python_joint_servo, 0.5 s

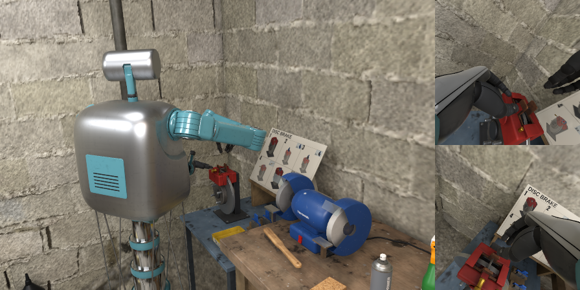R joints 68 36 -72 116 33 -102 108, 494 -151 364, 14 18 -97, 81 -59 0, 16, tips 15 31 125, 21 62 125, 4 62 125. L joints 24 -1 -77 96 -51 -85 160, 420 -97 297, 75 -59 -31, -60 -80 8, 11, tips 15 -28 125, 15 -65 125, 6 -44 74. Torso joints 426. Base. Camera -1051 -917 909, 85 44 -29, 45 -89 -5
right.servo_j([1.184, 0.627, -1.253, 2.026, 0.574, -1.772, 1.883])
right.gripper.move(0.016)
right.move_thumb(0.015, 0.031, 0.125)
right.move_index(0.021, 0.062, 0.125)
right.move_middle(0.004, 0.062, 0.125)
left.servo_j([0.419, -0.011, -1.352, 1.670, -0.886, -1.478, 2.800])
left.gripper.move(0.011)
left.move_thumb(0.015, -0.028, 0.125)
left.move_index(0.015, -0.065, 0.125)
left.move_middle(0.006, -0.044, 0.074)
torso.move(0.426)
base.move(0.000, 0.000, 0.000)

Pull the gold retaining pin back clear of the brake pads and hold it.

right.servo_j([1.118, 0.634, -1.308, 1.992, 0.492, -1.696, 1.917])
right.move_middle(0.004, 0.063, 0.125)
left.servo_j([0.482, -0.048, -1.405, 1.504, -0.842, -1.442, 2.925])
left.move_thumb(0.015, -0.029, 0.125)
left.move_index(0.015, -0.065, 0.126)
left.move_middle(0.006, -0.044, 0.075)
